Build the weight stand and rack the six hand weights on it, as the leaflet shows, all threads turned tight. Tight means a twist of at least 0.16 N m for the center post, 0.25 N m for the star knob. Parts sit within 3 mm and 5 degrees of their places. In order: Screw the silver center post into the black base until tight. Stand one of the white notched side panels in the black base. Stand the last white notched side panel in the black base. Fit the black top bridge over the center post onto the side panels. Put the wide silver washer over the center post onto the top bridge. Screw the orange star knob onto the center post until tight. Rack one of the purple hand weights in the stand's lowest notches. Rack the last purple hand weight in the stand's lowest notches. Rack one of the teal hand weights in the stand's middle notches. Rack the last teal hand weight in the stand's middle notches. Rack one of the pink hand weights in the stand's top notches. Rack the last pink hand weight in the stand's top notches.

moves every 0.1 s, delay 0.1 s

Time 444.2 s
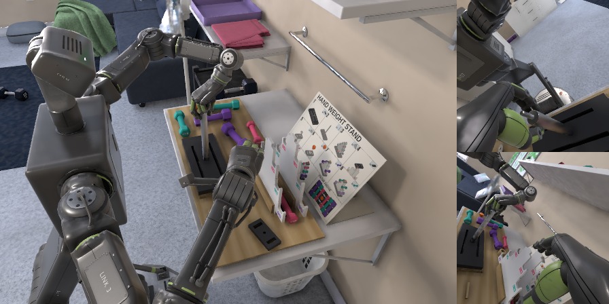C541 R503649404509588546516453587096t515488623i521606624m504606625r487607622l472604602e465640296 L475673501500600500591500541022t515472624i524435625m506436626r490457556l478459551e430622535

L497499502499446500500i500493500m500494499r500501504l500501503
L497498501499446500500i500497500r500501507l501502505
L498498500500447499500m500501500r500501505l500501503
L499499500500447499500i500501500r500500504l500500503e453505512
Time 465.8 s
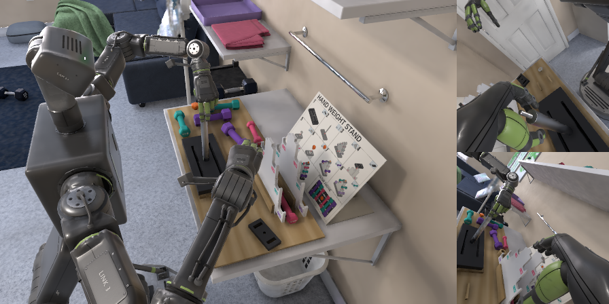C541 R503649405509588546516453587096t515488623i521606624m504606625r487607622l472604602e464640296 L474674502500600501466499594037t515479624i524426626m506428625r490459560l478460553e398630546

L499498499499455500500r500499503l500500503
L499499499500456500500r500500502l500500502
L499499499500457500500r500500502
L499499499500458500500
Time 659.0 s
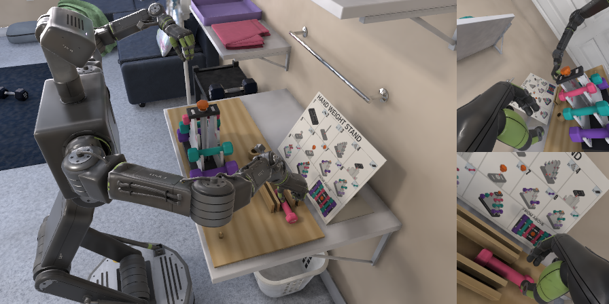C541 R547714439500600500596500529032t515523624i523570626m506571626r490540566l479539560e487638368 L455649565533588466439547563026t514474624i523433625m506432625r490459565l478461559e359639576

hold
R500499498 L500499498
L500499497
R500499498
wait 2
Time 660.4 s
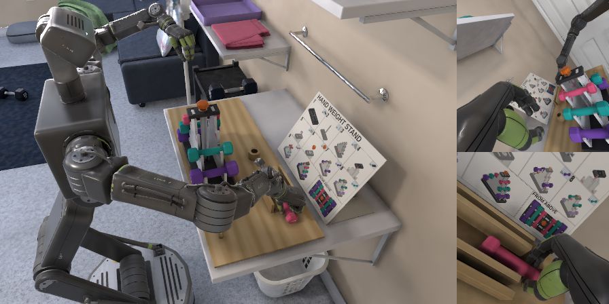C541 R547730439499600500596501528022t515529625i523565626m506566626r490540566l479539560e488647371 L455649564533588466439547563026t514474624i523433625m506432625r490459565l478461559e359639577

Rt501515495i499492498m500493497r500500499l500500499 L499499498
R499500499501500500500t503530487i498485495m499486494r500500497l501500497
Rt505538481i497481492m499483491
Rt504533485i498483493m499485493r500500497l501501497
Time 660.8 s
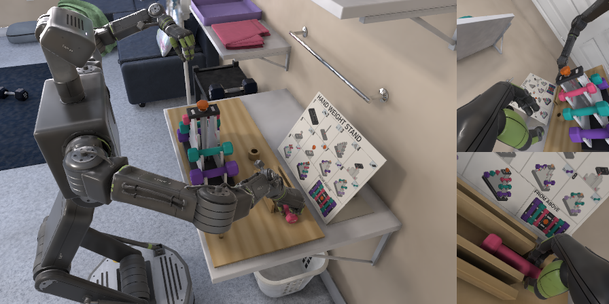C541 R547731439499600501596500528017t515531624i523563626m506563625r490540565l479539559e488648371 L455649564533588466439547563026t514474624i523433625m506432625r490459565l478461559e359639576

R500498498t505537482i498480492m499482491r500500497l501500497
R501498496t505539479i497478491m499480490r500500497e500496500
R502498492t505540478r500500497l500500498
R504497487r500500497l500500498
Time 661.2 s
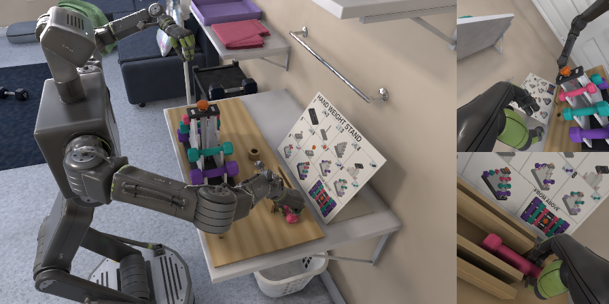C541 R547731438499600501596500528015t515532624i524562625m506563625r490540561l480539555e488648371 L455649564533588466439547563026t514474624i523433625m506432625r490459565l478461559e359639576

R505497482l500501498
R506497479t506539479i499477491r500501498l500501498
R506498477
R506498478
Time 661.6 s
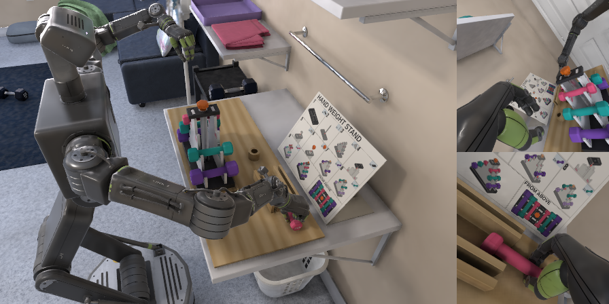C541 R550731430499600501596500528015t515533624i520563625m507563625r491540558l479540552e487647367 L455649564533588466439547563026t514474624i523433625m506432625r490459565l478461559e359639576

R505498480r499501499l500501499
R504497484
R503497488e500496498
R501498493t505539479r500502499
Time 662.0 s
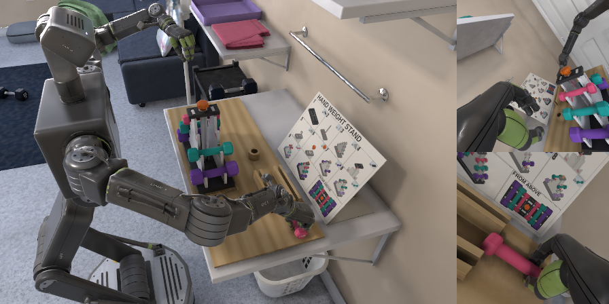C541 R552731423500600501596500528015t515533624i520563625m507563624r490541557l479541551e485647363 L455649564533588466439547563026t514474624i523433625m506432625r490459565l478461559e359639576

R499498497
hold
hold
hold
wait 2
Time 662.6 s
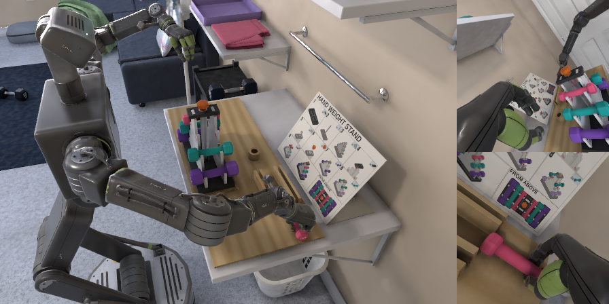C541 R553731421500600501596500528015t515533624i520563625m507563624r490543556l478541551e485646362 L455649564533588466439547563026t514474624i523433625m506432625r490459565l478461559e359640576

R499497501
hold
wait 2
Rt502521492i500487496m499489496
Rt500499500i500499500m500499500
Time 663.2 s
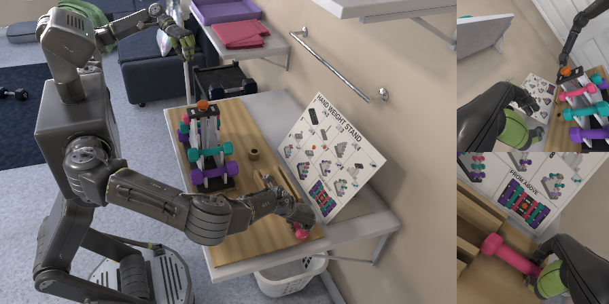C541 R553731422500600501596500528015t515533624i520563625m507563624r490543556l478541551e485646362 L455649564533588466439547563026t514474624i523433625m506432625r490459565l478461559e359640576

Rt500498500i500502500m500502500
Rt500497500i499504500m500504500
Rt500494500i500507500m500507500r500499502l500499502
Rt500493500i502507500m500507500r500497503l501497503
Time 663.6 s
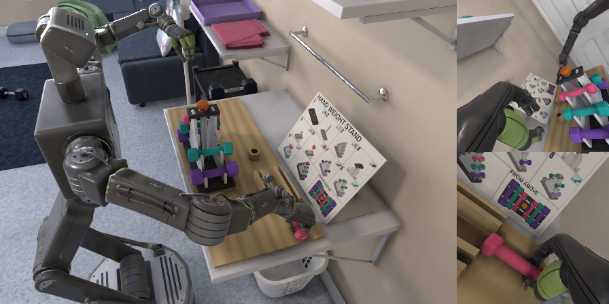C541 R553730422500600501596500528022t515529624i520566626m506565625r490543556l478541551e485646363 L455649564533588466439547563026t514474624i523433625m506432625r490459565l478461559e359640576

Rt500495500i503503500m500503500r500498506l500498505
Rt500498500r500499504
R499500501r500500503
R498500505500501500500t500501500r500500502l501500502
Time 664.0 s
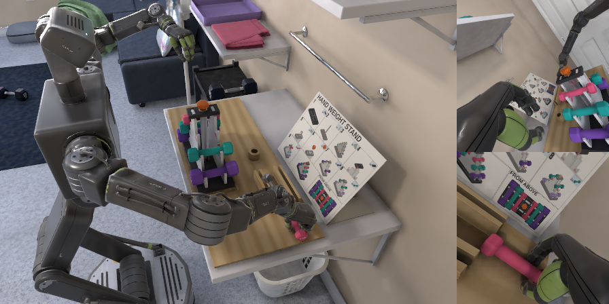C541 R553730422500600501596500528033t515523624i523571626m506570625r490540562l478539556e485645363 L455649564533588466439547563026t514474624i523433625m506432625r490459565l478461559e359640577

R497500508r500500502
R496500511500501499500r500500502l501500502
R496499511r500500502l500500502
R497499509500501500500r500500502
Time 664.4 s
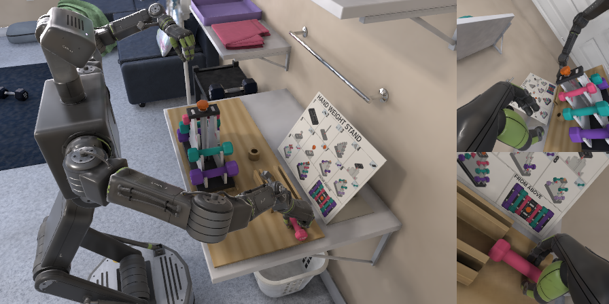C541 R552731426500600501596499526032t515524624i523570626m506570625r490540564l479539558e486646364 L455649564533588466439547563026t514474624i523433625m506432625r490459565l478461559e359640577

R498499505r500500502
hold
hold
Rt500505500i501494499m500495500
Rt500509500m500490500
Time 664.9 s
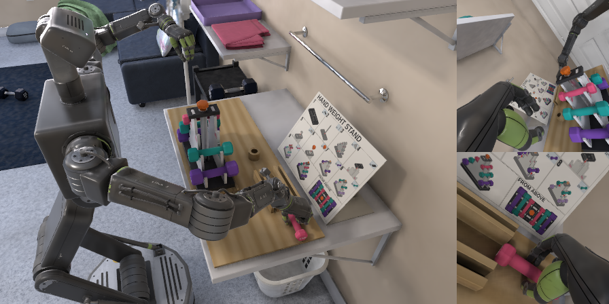C541 R551730429500600501597500526032t515524624i523570626m506570625r490540566l479539559e486647366 L455649564533588466439547563026t514474624i523433625m506432625r490459565l478461559e359640577

Rt500504500i500495500m500496500
Rt500503500i500496500m500495500
Rt500498500i500496500m500501500
Rt501507498i499497499m500496498
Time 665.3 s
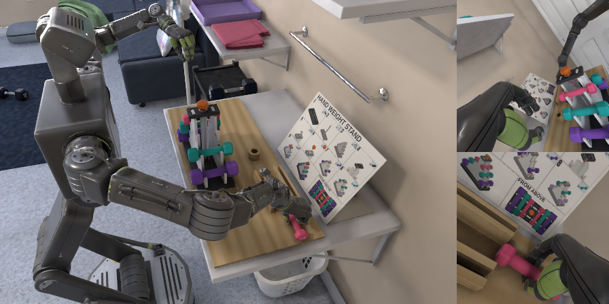C541 R551730429500600501597500526021t515528624i524564626m506565626r490540566l479539559e486647366 L455649564533588466439547563026t514474624i523433625m506432625r490459565l478461559e359640576

R499500499t503524492i498490497m499489495r500500497l500501498
Rt505538482i497482493m499481491l501500497
Rt505540479i497480491m499480490r500500497l501501497
Rt505540479i497479491m499479490r500500497l501501498
Rt505539480r500500497l501501498
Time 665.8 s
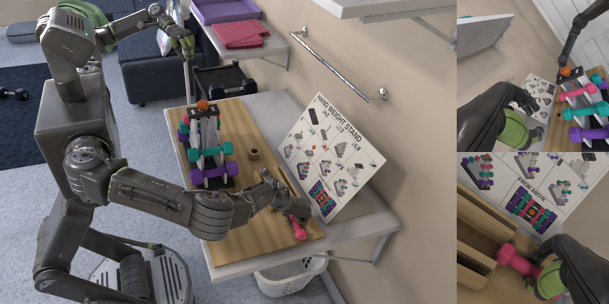C541 R551731429500600501597500526016t515532623i523563625m507563625r490540563l479540556e486647366 L455649564533588466439547563026t514474624i523433625m506432625r490459565l478461559e359640576

Rr500500497l500500498
Rt505537481i498480492m498480490r500500497l500500498
Rt504535483i498482493m498482491l500500498
Rt504533485i498483494m499483492r500501497l500501498
